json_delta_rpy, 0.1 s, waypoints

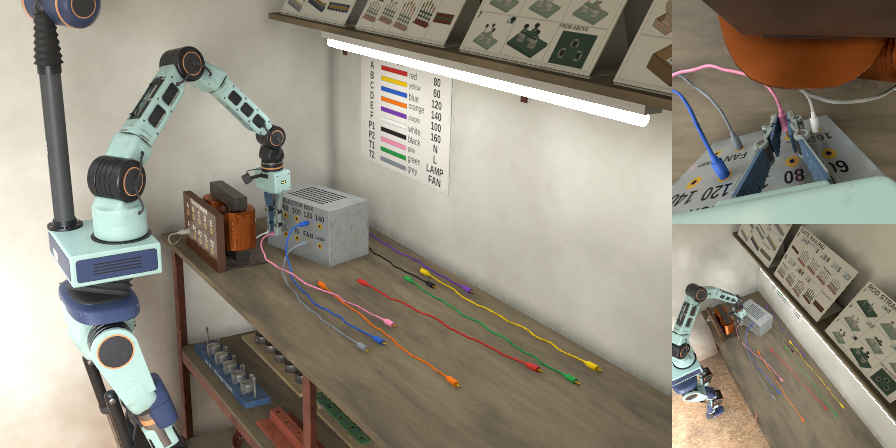R 531 192 83, 2 1 -100, -28 96 0, 12. Base. Camera -508 -2234 966, 43 85 -31, 89 -46 -1

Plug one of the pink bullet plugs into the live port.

{"arm": {"position": {"x": 0.5, "y": 0.9, "z": -3.1}, "grip": 0.00}, "base": {"forward": 0.1, "left": 0.2, "turn_left": 0.0}}
